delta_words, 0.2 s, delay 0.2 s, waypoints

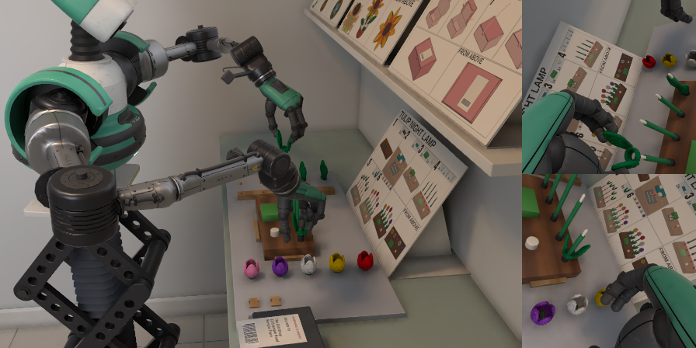R 60 568 998, 0 100 0, 65 0 76, 47, tips 15 16 125, 24 77 125, 6 78 126, -10 40 66, -21 39 59. L 49 467 1295, 8 99 11, -80 0 60, 37, tips 15 -20 124, 23 -73 125, 7 -71 125, -10 -42 57, -22 -41 52. Base. Camera 723, -1 40 91, 100 2 0

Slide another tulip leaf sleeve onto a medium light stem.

R left 1 open 1t501500500i500500500m500501500r500500500l500501499 L right 15 down 2 near 57 ccw 7 close 15t500492499i500503499m500503499r501501501l501500500 B500500500
